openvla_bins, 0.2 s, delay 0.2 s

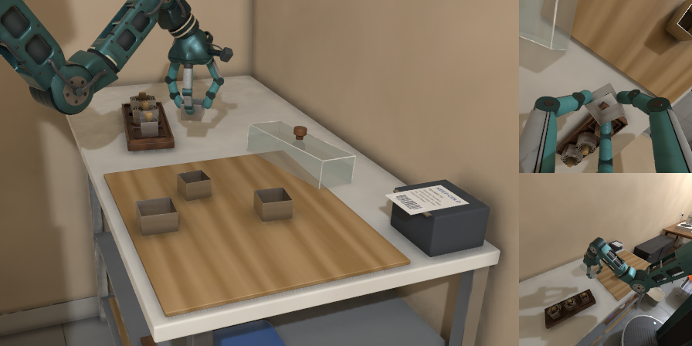R -143 -147 1365, -2 92 40, -90 16 -41, 45, tips 0 -32 152, 25 14 151, -28 16 152. Camera 541, 2 -91 -40

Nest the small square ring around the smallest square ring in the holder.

99 120 146 129 109 121 52 128 128 128 128 128 128 128 128 128
